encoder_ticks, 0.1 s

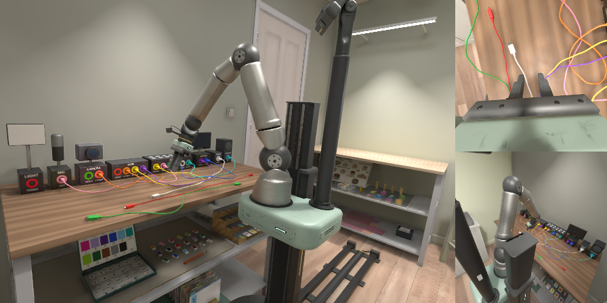R joints 56 16 -22 126 48 40 -107, 229 -392 98, 41 -6 -91, -13 -99 0, 29. Torso joints 467. Base. Camera 783 491 364, -70 -70 -17, -71 70 6
2682,2228,1795,3480,2593,2509,832,29,467,0,0,2048

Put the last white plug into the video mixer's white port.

2641,2254,1829,3467,2607,2508,805,29,467,0,0,2048
